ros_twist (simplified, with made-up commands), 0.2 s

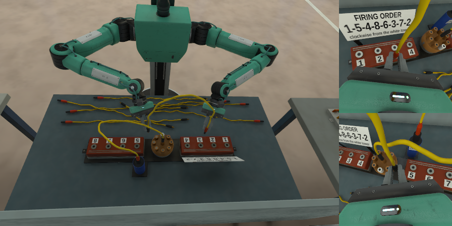R 676 -76 168, 65 27 -71, 38 -92 0, 14. L 665 229 148, 66 -27 -70, -37 -93 1, 14. Base. Camera 1135 -38 945, -58 8 -81, 4 100 7

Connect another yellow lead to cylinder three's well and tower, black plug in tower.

right_twist: {linear: {x: 0.194, y: 0.130, z: -0.026}, angular: {x: 0.00, y: 0.00, z: -0.27}}
right_gripper: {position: 0.000}
left_twist: {linear: {x: 0.156, y: -0.059, z: -0.034}, angular: {x: -0.01, y: 0.01, z: 0.25}}
left_gripper: {position: 0.000}
cmd_vel: {linear: {x: 0.000, y: 0.000}, angular: {z: 0.00}}
